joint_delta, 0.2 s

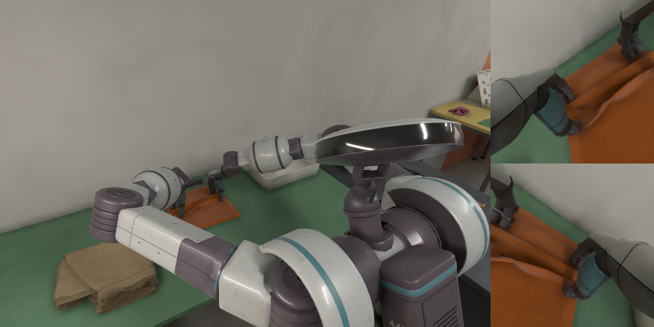R joints 114 22 -110 73 60 -50 68, 924 -47 24, -4 0 -100, 100 1 -4, 56, tips 21 20 153, 30 96 155, 6 96 154. L joints 117 32 -115 79 62 -46 65, 908 158 25, -5 0 -100, -100 0 5, 58, tips 21 -19 153, 30 -97 154, 6 -97 154. Torso joints 440. Base. Camera -187 492 962, 72 -45 -53, -52 -86 3

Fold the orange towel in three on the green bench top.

R499499500497501501498502t500498500i500501500m500503500 L498500499499498501501502t500502500i500498500m501498500 B500500500
